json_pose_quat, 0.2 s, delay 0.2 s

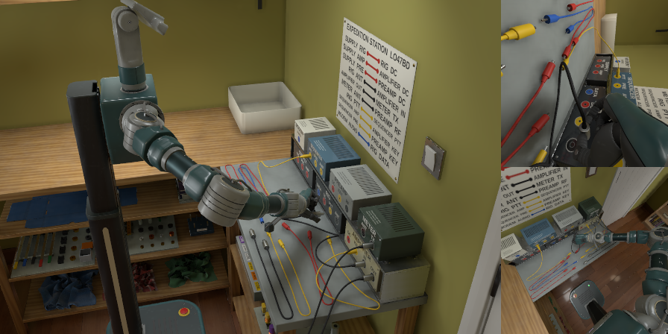R 578 -186 74, 75 -1 -66, 4 100 3, 6, tips 19 32 107, 18 60 108, 6 45 62, -10 43 56, -22 42 51. Base. Camera 72 -1411 1031, 19 84 -51, 97 -23 -1
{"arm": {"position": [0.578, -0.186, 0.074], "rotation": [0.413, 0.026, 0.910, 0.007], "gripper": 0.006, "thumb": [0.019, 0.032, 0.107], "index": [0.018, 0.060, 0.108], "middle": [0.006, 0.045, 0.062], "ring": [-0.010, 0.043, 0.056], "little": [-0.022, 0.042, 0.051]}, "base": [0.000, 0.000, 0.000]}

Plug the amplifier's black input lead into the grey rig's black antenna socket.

{"arm": {"position": [0.591, -0.188, 0.075], "rotation": [0.411, 0.015, 0.911, 0.019], "gripper": 0.000, "thumb": [0.019, 0.044, 0.101], "index": [0.021, 0.048, 0.101], "middle": [0.006, 0.045, 0.063], "ring": [-0.011, 0.043, 0.055], "little": [-0.021, 0.042, 0.051]}}
